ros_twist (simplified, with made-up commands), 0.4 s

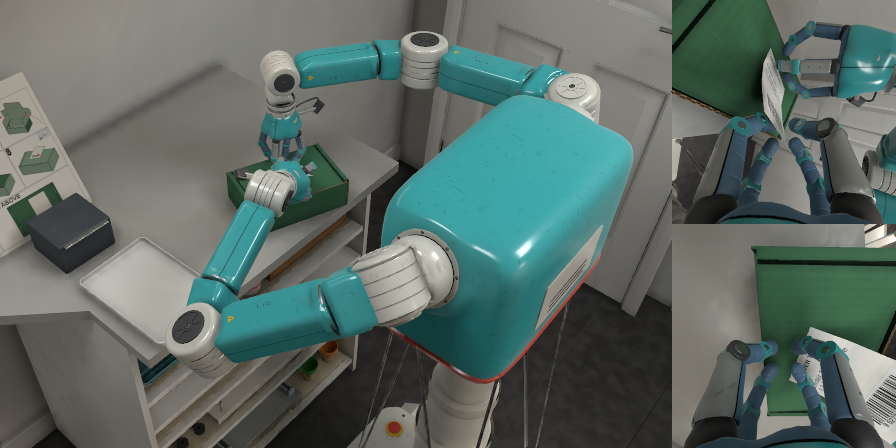R 537 -28 84, -1 0 -100, -42 91 0, 25, tips 0 -19 123, 19 0 123, 0 19 123, -19 0 123. L 437 31 130, 36 -77 -52, 79 -4 61, 20, tips 0 16 123, 18 0 122, 0 -17 123, -17 0 123. Base. Camera -356 917 1164, 44 -56 -70, -77 -64 3

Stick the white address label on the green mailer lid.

right_twist: {linear: {x: 0.000, y: 0.000, z: 0.000}, angular: {x: 0.00, y: 0.00, z: 0.00}}
right_gripper: {position: 0.027}
right_thumb: {thumb_x: 0.000, thumb_y: -0.003, thumb_z: 0.002}
right_index: {index_x: 0.000, index_y: 0.000, index_z: 0.000}
right_middle: {middle_x: 0.000, middle_y: 0.000, middle_z: 0.000}
right_ring: {ring_x: 0.000, ring_y: 0.000, ring_z: 0.000}
left_twist: {linear: {x: 0.078, y: 0.123, z: 0.074}, angular: {x: 0.55, y: 0.21, z: -0.38}}
left_gripper: {position: 0.040}
left_thumb: {thumb_x: 0.000, thumb_y: 0.030, thumb_z: 0.000}
left_index: {index_x: 0.039, index_y: 0.000, index_z: 0.000}
left_middle: {middle_x: 0.000, middle_y: -0.030, middle_z: -0.001}
left_ring: {ring_x: -0.030, ring_y: 0.000, ring_z: 0.000}
cmd_vel: {linear: {x: 0.000, y: 0.000}, angular: {z: 0.000}}
